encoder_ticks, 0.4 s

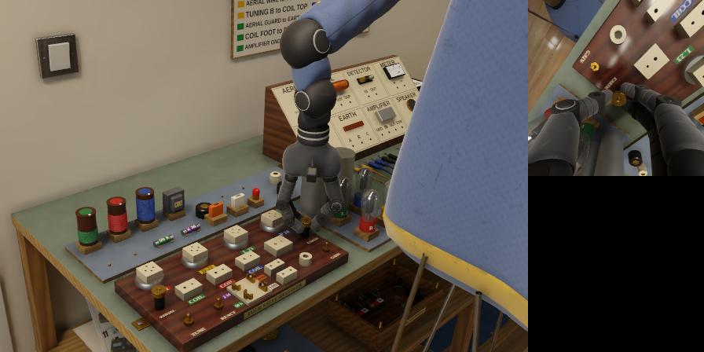R joints 84 32 -115 125 -71 -19 142, 513 -116 62, -1 -2 -100, 77 63 -2, 10, tips 0 -15 176, 15 16 177, -15 18 177. Torso joints 849. Base. Camera -166 665 670, 65 -62 -44, -68 -73 4
3008,2409,743,3470,1238,1832,3664,10,0,-15,176,15,16,177,-15,18,177,849,0,0,2048

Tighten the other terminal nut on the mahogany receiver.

2996,2412,760,3467,1225,1832,3874,0,0,5,166,15,1,170,-15,1,171,850,0,0,2048
